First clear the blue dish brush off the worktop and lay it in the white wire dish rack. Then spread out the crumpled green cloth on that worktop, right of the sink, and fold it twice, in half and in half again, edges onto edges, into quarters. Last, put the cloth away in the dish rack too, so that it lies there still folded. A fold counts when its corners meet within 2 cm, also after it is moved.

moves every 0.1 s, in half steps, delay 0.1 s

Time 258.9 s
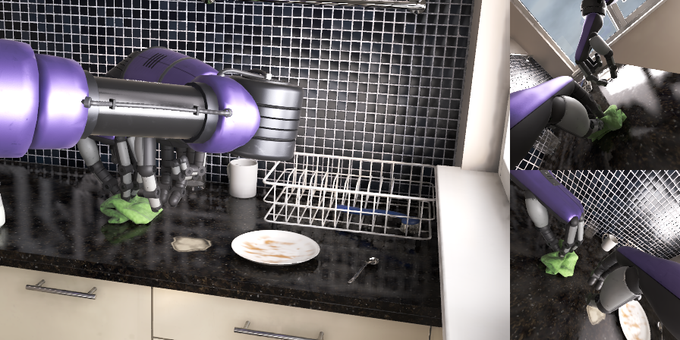C516 R451625641500600499542501591024t526556717i541607719m511607719r483570616l462569604e502546506 L422634677537592490411538525000t526433718i542409719m510407721r482425598l461427589e253531692

R491504521502498499500 L485496501495500487500
R484508531 L488496502497500490500
R482510534
R488506520 L495496498
R496500505
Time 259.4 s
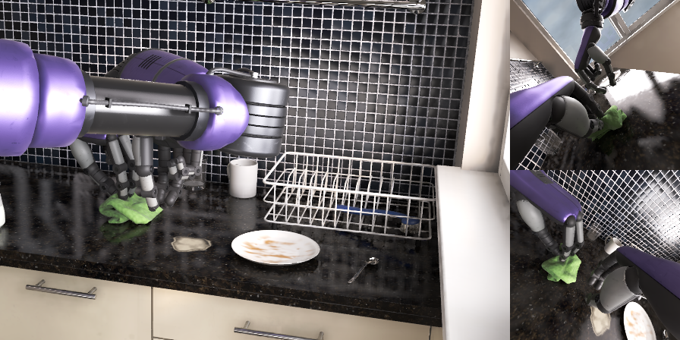C516 R448628648500600498541502591024t526556717i541607719m511607719r483570616l462569604e497547512 L420634677544589488414545524000t526433718i542409719m510407721r482425598l461427589e250533690

hold
hold
hold
R490504516
R485508532
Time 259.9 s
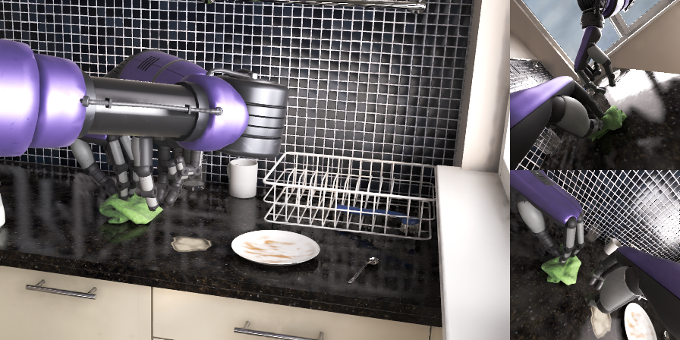C516 R448628649500600500541500591024t526556717i541607719m511607719r483570616l462569604e496548512 L421634677543589488414545524000t526433718i542409719m510407721r482425598l461427589e250533690

R479512547500502500500e460522537
R474512554503502501500e455526539
R475514556
R478512552
R481514541
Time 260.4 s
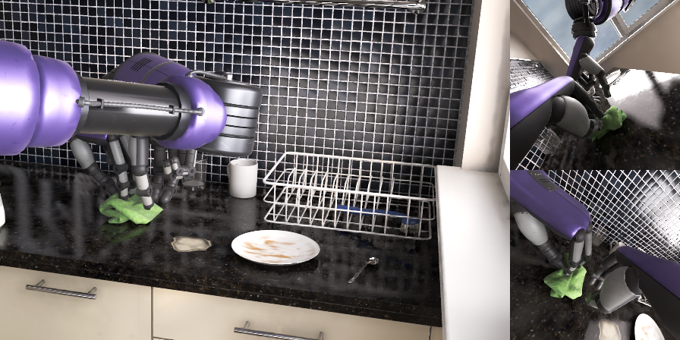C516 R443632663499600498542502591024t526556717i541607719m511607719r483570616l462569604e484550523 L421634677543589488414545524000t526433718i542409719m510407721r482425598l461427589e250533690

R485516528
R490518515
R493520508
R493520504506500499500
R493520504
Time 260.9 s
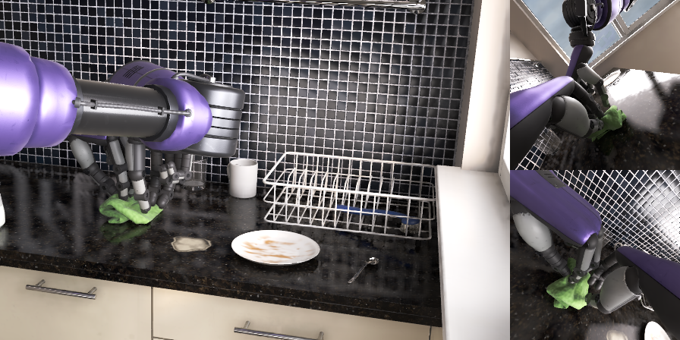C516 R441638668500600500542500591024t526556717i541607719m511607719r483570616l462569604e480553526 L421634677543589488414545524000t526433718i542409719m510407721r482425598l461427589e250533690

R495520503
R494518501i500501500
R497512499t500503499i500499500m500498499r500500498l501500498
Rt500507499i500498500m500497499r500500495l501501495
Rm500497499r500500495
